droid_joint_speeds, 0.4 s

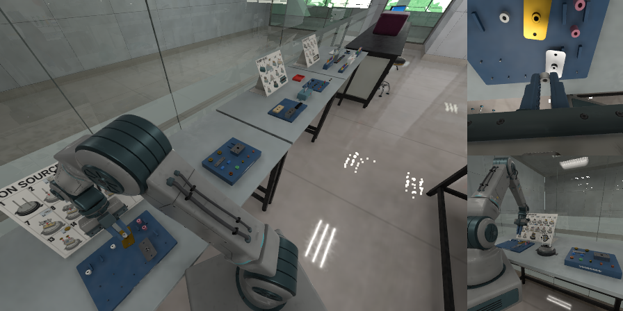R joints -51 36 0 94 8 70 17, 334 383 111, -32 -18 -93, 50 -87 -1, 13. Torso joints 535. Base. Camera -1 120 699, 65 -26 -71, -37 -93 0

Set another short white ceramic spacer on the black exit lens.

[0.28, -0.25, -0.20, 0.22, -0.08, 0.08, -0.43, 0.92, -0.002, 0.000, 0.000, 0.000]
